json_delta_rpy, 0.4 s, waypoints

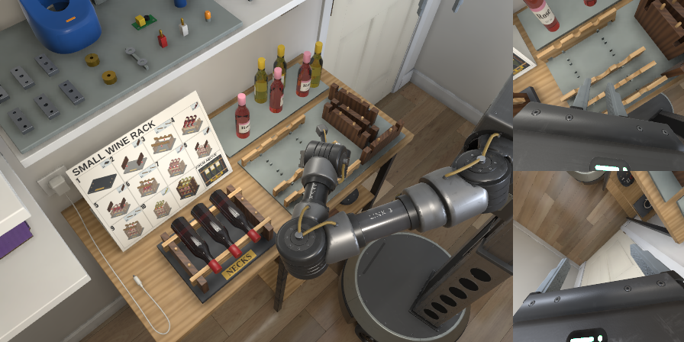R 431 -420 291, 0 0 -100, 68 74 0, 110. L 458 235 142, 46 -35 -81, -78 -60 -19, 28. Base. Camera 135 903 1216, 34 -42 -84, -78 -62 0

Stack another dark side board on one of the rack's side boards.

{"right": {"position": {"x": -0.1, "y": -0.5, "z": -0.2}, "rotation": {"roll": 0.1, "pitch": 0.0, "yaw": 0.0}}, "left": {"position": {"x": -43.5, "y": -145.3, "z": -2.8}, "rotation": {"roll": 3.6, "pitch": 8.8, "yaw": -24.4}}}
